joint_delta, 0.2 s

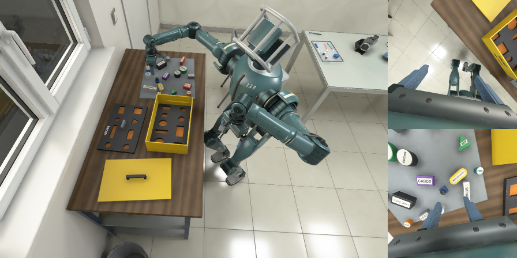R joints 110 83 -108 89 -87 92 -139, 404 -523 143, 0 1 -100, 58 81 1, 52. L joints 132 56 -99 115 -58 104 -119, 348 231 322, 0 0 -100, 0 -100 0, 110. Torso joints 350. Base. Camera 772 586 1107, -31 -48 -82, -87 49 4

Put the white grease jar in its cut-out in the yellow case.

R459479492388502456467500 L500499500499500500500500 B500500500
